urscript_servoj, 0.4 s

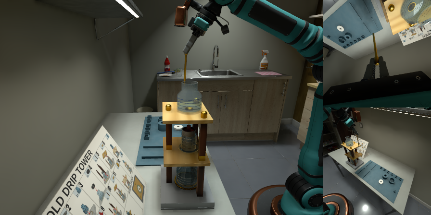R joints -13 -3 68 -9 85 15, 658 108 517, 52 -3 -85, 5 100 0, 12. Camera 586 912 562, 20 -92 -33, -98 -21 -2
servoj([-0.2341, -0.0530, 1.1854, -0.1497, 1.4750, 0.2605])
rq_move(227)

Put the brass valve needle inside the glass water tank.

servoj([-0.4455, 0.0345, 0.9655, -0.2562, 1.6356, 0.4143])
rq_move(236)
